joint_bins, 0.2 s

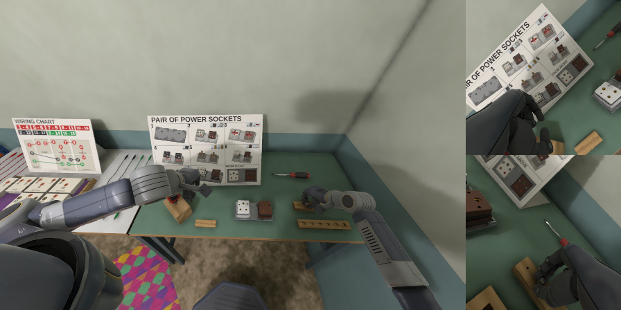R joints 71 41 -82 87 52 -57 -20, 514 -263 39, 0 0 -100, 88 47 0, 6, tips 15 36 125, 24 56 126, 6 57 125, -10 40 66, -21 39 60. L joints 68 70 -88 137 44 -88 62, 383 190 223, 0 0 -100, -100 0 0, 4, tips 17 -33 107, 18 -61 108, 6 -43 74, -10 -40 66, -21 -39 60. Torso joints 628. Base. Camera 117 11 693, 70 12 -70, 17 -99 0

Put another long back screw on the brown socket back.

128 128 128 128 128 128 128 0 128 130 128 128 126 127 128 126 128 128 128 128 128 128 128 128 128 128 128 128 128 128 11 128 128 128 128 128 128 128 128 128 128 128 128 128 128 128 128 128 128 128
